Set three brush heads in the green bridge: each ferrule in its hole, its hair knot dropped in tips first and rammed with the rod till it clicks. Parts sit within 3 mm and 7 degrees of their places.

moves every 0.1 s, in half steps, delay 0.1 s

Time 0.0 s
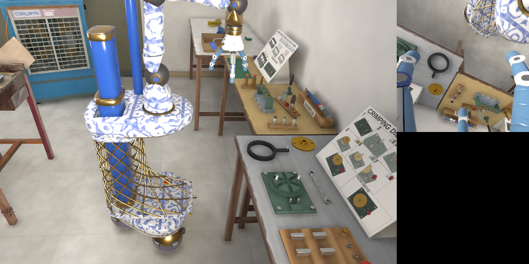C534 R531606511500600500497500600142t500418647i571541647m429541647e455541539

hold
B502503500
B506509500
B512518500
B517527500
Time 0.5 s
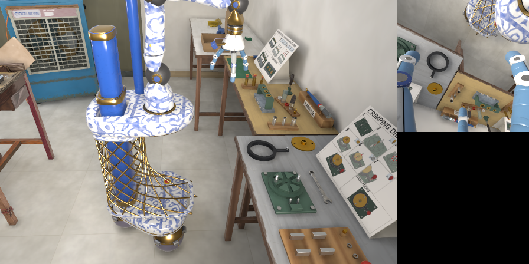C534 R533606513500600501497499600142t500418647i571541647m429541647e457541541

B522535501
B527542501
B531548501
B533553501
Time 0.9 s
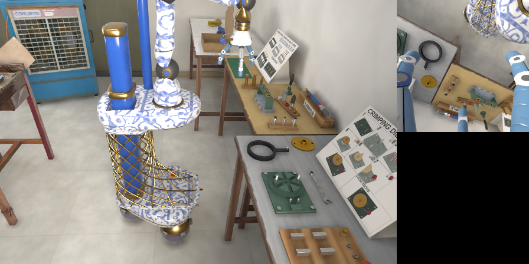C534 R543606530500600501497499600142t500418647i571541647m429541647e466541556

B535555500
B535555500
B535555501
B534553501
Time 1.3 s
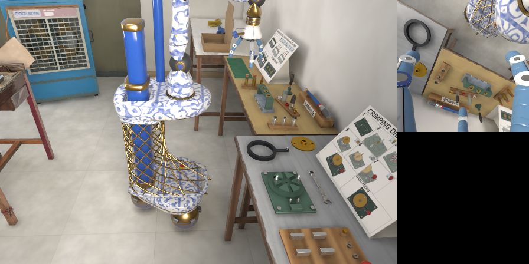C534 R558606555500600500497500600142t500418647i571541647m429541647e480541580

B531549501
B527543501
B523536500
B518528500
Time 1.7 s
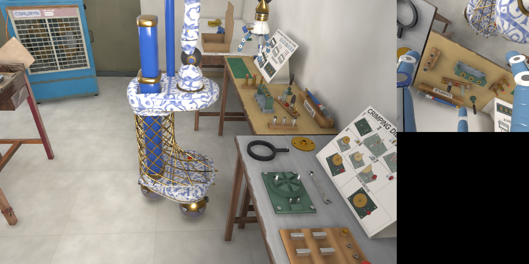C534 R570606576500600500496500600142t500418647i571541647m429541647e493541601

B512519500
B507510500
hold
hold
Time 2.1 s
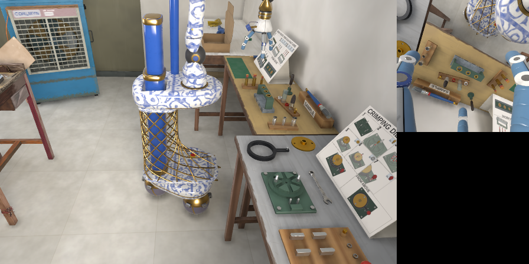C534 R575606583500600500496500600142t500418647i571541647m429541647e499541610

hold
hold
hold
hold
hold
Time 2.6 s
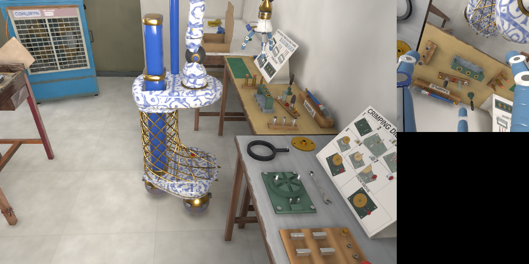C534 R575606583500600500496500600142t500418647i571541647m429541647e499541610

hold
R505508496500502500500t500506500i495497500m505497500
R512518488500506500500t500512500i490494500m510494500
R523534477500514500500t500511500i490494500m510494500
R532550467500520500500t500509499i491495499m509495499
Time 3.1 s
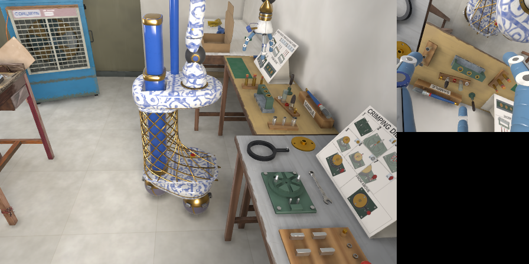C534 R576608582500600501498499600134t500425647i565538647m435538647e500541610

R538560462500526500500t500506500i491495500m509495500
R542562461499532498500t500505500i490495500m510495500
R540560462497536499500t500506500i490494500m510494500
R538558462497536499500t500507500i490494500m510494500
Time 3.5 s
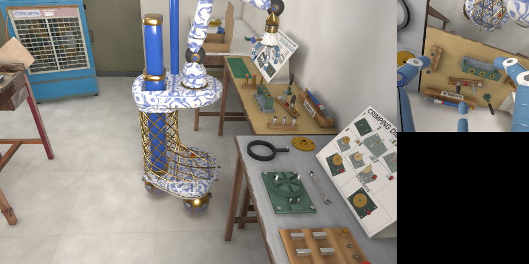C534 R584621574499600501518499598109t500435647i553531647m447531647e513543609

R536554466499534498500t500508500i490494500m510494500
R534552466499534498500t500508500i490494500m510494500
R534552466499536498500t500508500i490494500m510494500
R534552468499534498500t500508500i490494500m510494500
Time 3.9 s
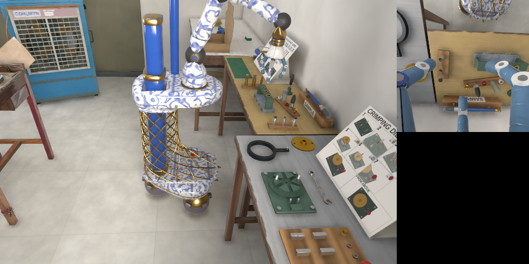C534 R592633566499600501543500590084t500444647i541524647m459524647e526547607

R534552468497534499500t500508500i490494500m510494500
R534552466497534499500t500511500i495497500m505497500
R537554465499534498500t500512500i496498500m504498500
R538558462499536498500t500512500
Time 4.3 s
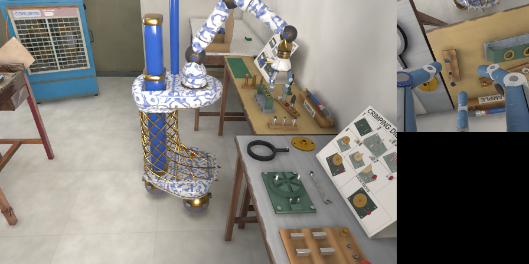C534 R599645559499600500565500576060t500455647i530517647m470517647e539553604

R542564461499536498500t500506498i490494497m510494497
R543570458498532496500t500502500i499500500m501500500
R540566462498524496500t500502500
R534558468499516498500i504502501m496502501
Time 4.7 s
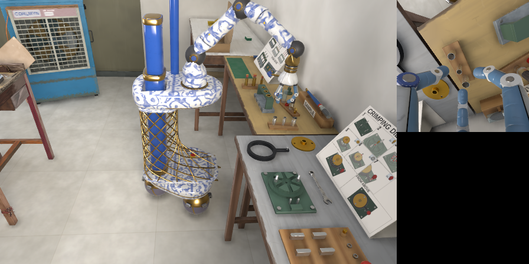C534 R608659551499600501583500556044t500466646i524514646m476514646e552563599

R520544481499508498500
R506528493
R500512500
hold
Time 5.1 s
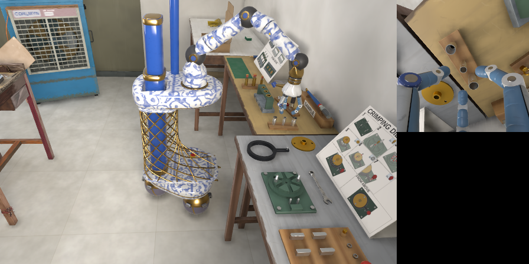C534 R613669546500600500587500549048t500468646i528516647m472516647e559571595

hold
hold
R503520501t500502500i497499500m503499500e510512504
R503540501t500508500i493496500m507496500
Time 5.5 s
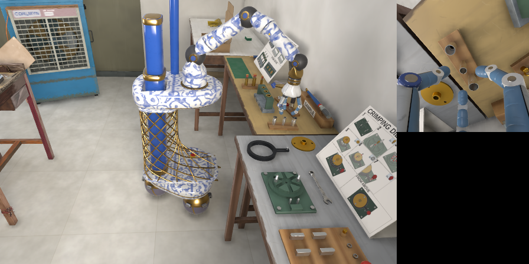C534 R613670546500600500587500550048t500468646i528516647m472516647e559571595

R502548499t500511500i490494500m510494500
R499544498t500511500i489494500m511494500
R500534500t500511500i489494500m511494500
R501524502t500501500i497499499m503498499
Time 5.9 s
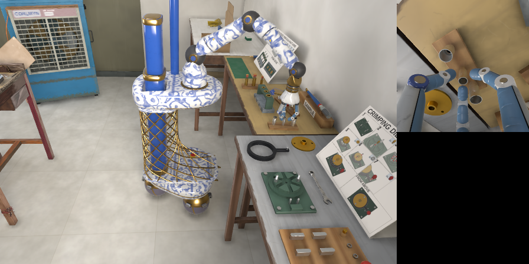C534 R613680546500600500587500550024t500480646i517510647m483510647e562575594

Rt500506498i492495496m508495496
R500502500t500504500i496498500m504498500
Rt500504501i498498501m502499501
Rt500501499i498498499m502499499
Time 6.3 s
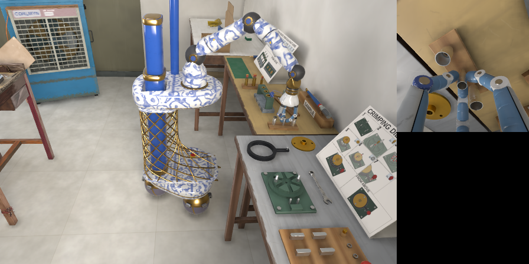C534 R613682546500600500587500550013t500484647i512508646m488507646e563577594

Rt500506496i491494494m509494494
Rt500511493i486491490m515491490
R500498500i487493491m513492491
R500490500i488493492
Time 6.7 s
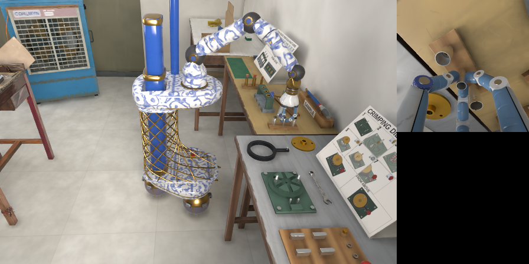C534 R613682546500600500587500550010t500485646i510506645m490506645e563577594

R500478500m511492493
R498462501500502500500
R497448503497504499500
R496446517497504497500
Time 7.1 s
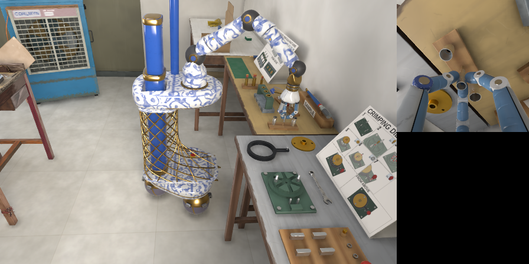C534 R613676546501600500587500549010t500485646i510507645m490506645e562574595

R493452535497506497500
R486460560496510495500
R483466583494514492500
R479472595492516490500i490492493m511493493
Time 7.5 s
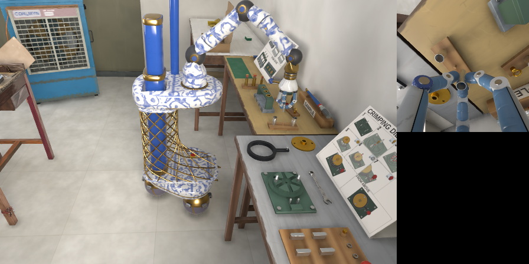C534 R611666556505600496590498543010t500485646i510507645m490506645e555565602

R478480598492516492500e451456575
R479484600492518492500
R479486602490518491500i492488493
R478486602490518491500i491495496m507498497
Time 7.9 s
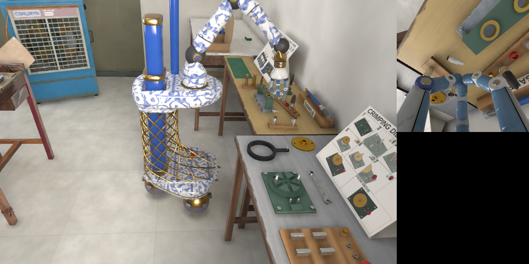C534 R607661578511599488595493531000t500490643i507503642m495501641e543555618

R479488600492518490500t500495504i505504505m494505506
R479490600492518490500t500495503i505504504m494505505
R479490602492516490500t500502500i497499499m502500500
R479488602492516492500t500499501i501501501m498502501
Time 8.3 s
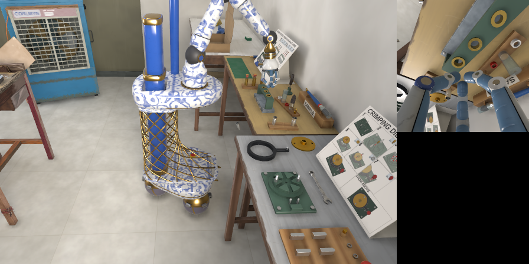C534 R602659600517596479597487519008t500487646i510505646m491505645e531550630

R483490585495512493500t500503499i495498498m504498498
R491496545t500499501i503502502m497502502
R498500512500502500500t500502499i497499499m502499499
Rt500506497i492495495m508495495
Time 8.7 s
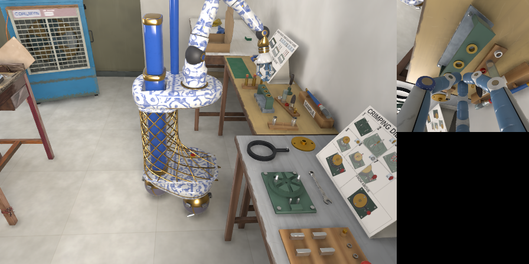C534 R599657613519595474598484513004t500488646i508505645m492505645e523549638

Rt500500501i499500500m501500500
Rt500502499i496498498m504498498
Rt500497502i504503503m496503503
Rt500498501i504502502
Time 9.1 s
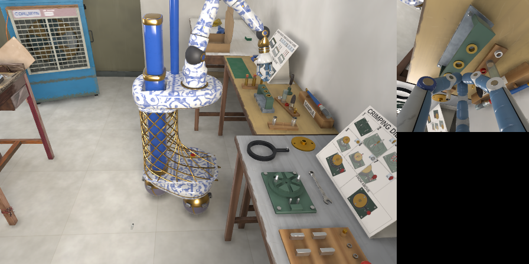C534 R599657613519595475598484513001t500490645i507503645m493503644e523549638

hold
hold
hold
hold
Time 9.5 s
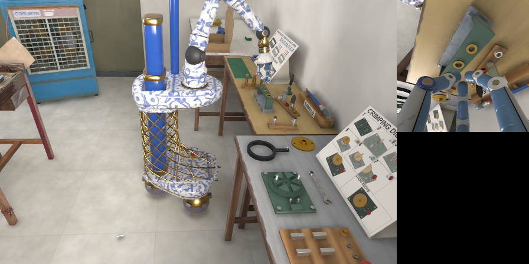C534 R599657613519595475598484513008t500488646i511506647m490506647e523549638

hold
hold
R508496499503506501500t500497501i503502500m497502500
R516494498508510503500t500491501i508505500m492505500
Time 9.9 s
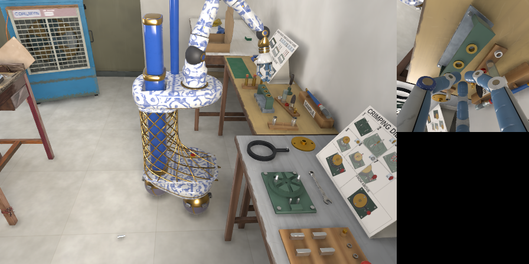C534 R599657613518595475598484512008t500488646i511506647m489506647e523549638

R524492496513516505500t500486500i512507500m488507500
R527490493516524506500t500483500i515509500m485509500
R526492494516526506500
R524492496516526506500
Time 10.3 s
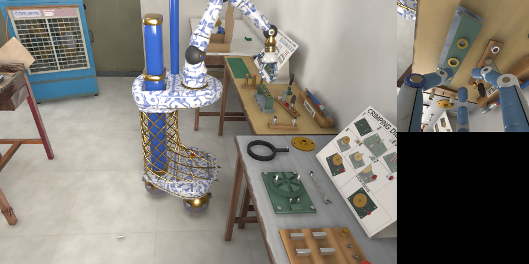C534 R604656613511598482599488496040t500471647i524513647m476514647e529551637

R524490494518526506500
R526490494518526508500
R527492493518524508500
R530492494516522506500
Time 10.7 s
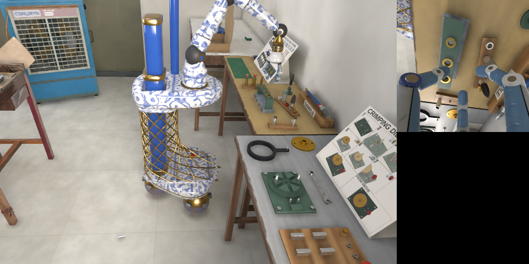C534 R610654612503600493597495476049t500467647i528516647m472516647e536554636

R526492496510516504500
R520492496507508501500
R510494498
R504498498
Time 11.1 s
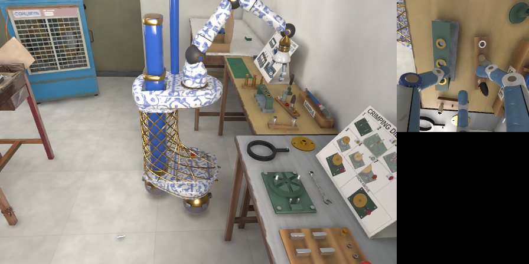C534 R615652611500600500594500466049t500467647i528516647m472516647e543558634

hold
hold
R496500486500504500500
R492500471500506500500
R487500447500510500500
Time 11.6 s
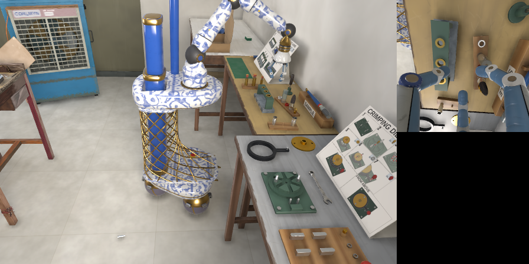C534 R615652610500600500594500465049t500467647i528516647m472516647e544558633

R479500424500516500500
R467500401500524500500
R458498388500530500500e500494470
R450498384498536501500
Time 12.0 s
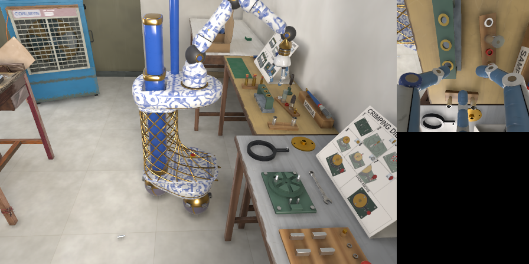C534 R610652594500600501589500454049t500467647i528516647m472516647e544556628

R445500389498540501500
R437500390498542501500
R429500393500542500500
R425500397500546500500
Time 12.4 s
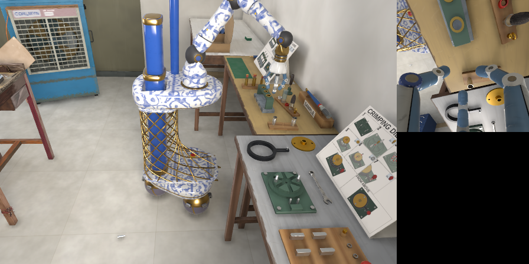C534 R598652570500600500571500430049t500467647i528516647m472516647e544555620

R420500401498548501500e502500469
R416500407498550501500e503502471
R411500411498550501500e503504466
R406500415498550501500
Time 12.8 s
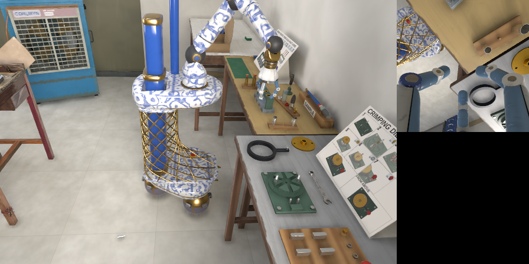C534 R581652548500600501541500409049t500467647i528516647m472516647e544555612

R402502420498552501500
R398502426498554501500
R395502431501552502500
R391502435500552500500
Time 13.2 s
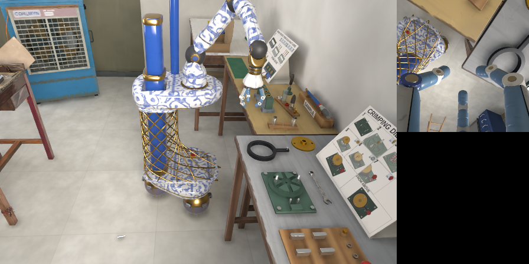C534 R559653530501600500503500400049t500467647i528516647m472516647e543556603

R388504440498550501500e502512452
R385504448499550503500e502514452
R383504453499548503500e493514447
R379504459498546501500e486512445
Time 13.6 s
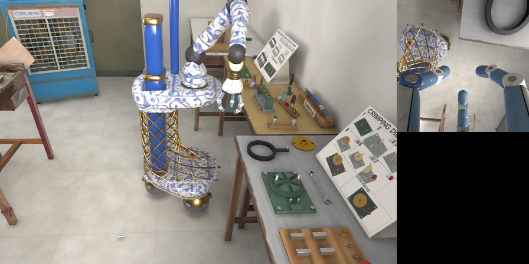C534 R535654517500600501465501406049t500467647i528516647m472516647e543558591

R378504466498544501500e482514442
R376506473498542501500
R376506478501540502500
R375506487501536502500
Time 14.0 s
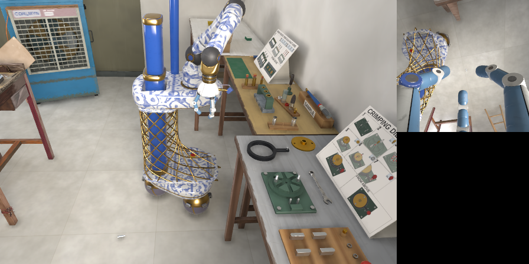C534 R508655510501600500435500424049t500467647i528516647m472516647e539561578

R376506493499532503500
R390506500498526501500e464514454
R411506505498520501500
R438504506499514503500
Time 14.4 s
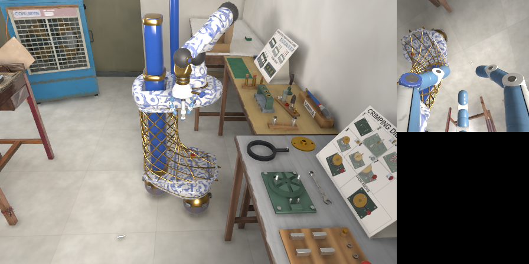C534 R482656508501600500419501442049t500467647i528516647m472516647e530564566

R463502505
R484500502501502502500
R496500500
hold
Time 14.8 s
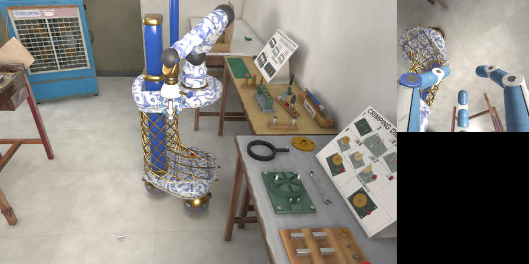C534 R472657509500600500415500447049t500467647i528516647m472516647e526565563

hold
hold
B496500500
B489500500
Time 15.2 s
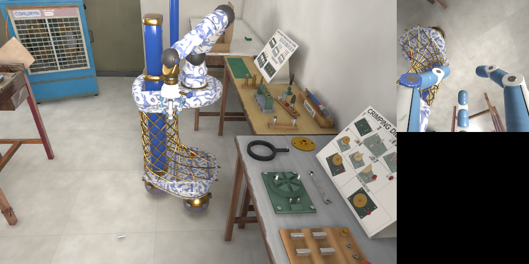C534 R472657509500600500415500447049t500467647i528516647m472516647e526565563

B480499500
B472499500
B466499501
B459499501
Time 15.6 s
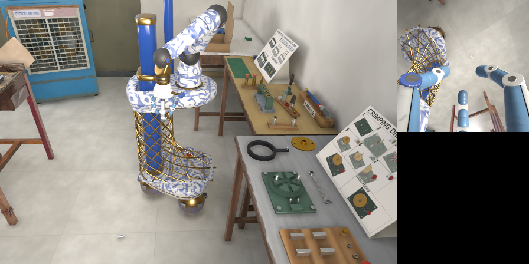C534 R462657508500600500415500447049t500467647i528516647m472516647e518565562

B452499501
B446499500
B441499500
B436499501
